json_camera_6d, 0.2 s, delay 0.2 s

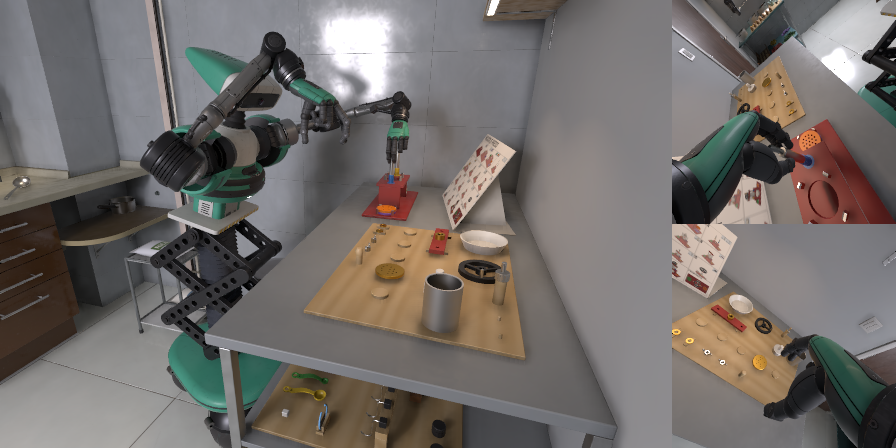R -28 -202 886, 5 94 33, 95 5 -29, 79, tips 15 0 124, 24 93 126, 7 94 125, -10 40 66, -21 39 60. L 204 -235 1367, 0 94 34, 24 -33 91, 11, tips 15 -32 124, 24 -59 125, 5 -57 125, -10 -42 56, -22 -42 51. Base. Camera 447, 0 -94 -35
{"right": {"position": [-0.028, -0.202, 0.886], "rotation": [0.295, -0.332, 0.896, 0.954, 0.053, -0.295], "gripper": 0.079, "thumb": [0.015, 0.000, 0.124], "index": [0.024, 0.093, 0.126], "middle": [0.007, 0.094, 0.125], "ring": [-0.010, 0.040, 0.066], "little": [-0.021, 0.039, 0.060]}, "left": {"position": [0.204, -0.235, 1.367], "rotation": [-0.970, -0.081, 0.230, 0.244, -0.332, 0.911], "gripper": 0.011, "thumb": [0.015, -0.032, 0.124], "index": [0.024, -0.059, 0.125], "middle": [0.005, -0.057, 0.125], "ring": [-0.010, -0.042, 0.056], "little": [-0.022, -0.042, 0.051]}, "base": [0.000, 0.000, 0.000]}

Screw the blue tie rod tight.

{"right": {"position": [-0.028, -0.202, 0.886], "rotation": [0.295, -0.332, 0.896, 0.954, 0.053, -0.295], "gripper": 0.079, "thumb": [0.015, 0.000, 0.124], "index": [0.024, 0.094, 0.125], "middle": [0.007, 0.094, 0.125], "ring": [-0.010, 0.040, 0.066], "little": [-0.021, 0.039, 0.060]}, "left": {"position": [0.204, -0.236, 1.367], "rotation": [-0.970, -0.081, 0.230, 0.244, -0.333, 0.911], "gripper": 0.026, "thumb": [0.015, -0.027, 0.124], "index": [0.024, -0.067, 0.125], "middle": [0.005, -0.067, 0.125], "ring": [-0.010, -0.041, 0.059], "little": [-0.021, -0.040, 0.056]}, "base": [0.000, 0.000, 0.000]}
